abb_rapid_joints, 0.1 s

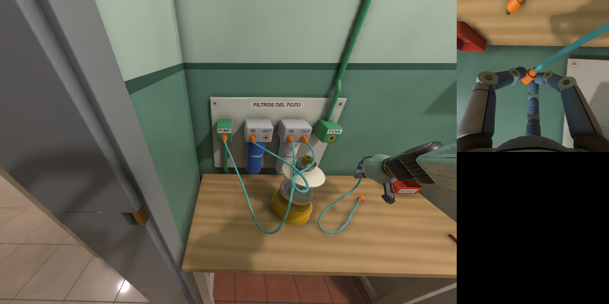R joints 33 4 103 47 22 -121, 561 -276 134, 67 -22 -71, 51 83 23, 11, tips 0 -20 145, 4 8 144, -10 7 147. Torso joints 21. Base. Camera 111 213 523, 82 3 -57, 4 -100 0
MoveAbsJ [33.0,4.4,103.2,47.1,21.6,-120.8], vmax, fine, tool0;
g_MoveTo 11.4;
Set_thumb [0.0,-19.7,145.3];
Set_index [4.0,8.3,144.2];
Set_middle [-9.8,7.1,147.2];
Set_torso [21.2];
Set_base [0.0,0.0,0.0];

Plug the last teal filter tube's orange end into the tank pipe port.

MoveAbsJ [38.2,3.5,102.4,61.5,33.2,-138.2], vmax, fine, tool0;
g_MoveTo 0.0;
Set_thumb [0.0,-7.6,139.5];
Set_index [2.9,3.5,142.8];
Set_middle [-4.6,-3.8,142.5];
Set_base [0.1,0.0,0.0];
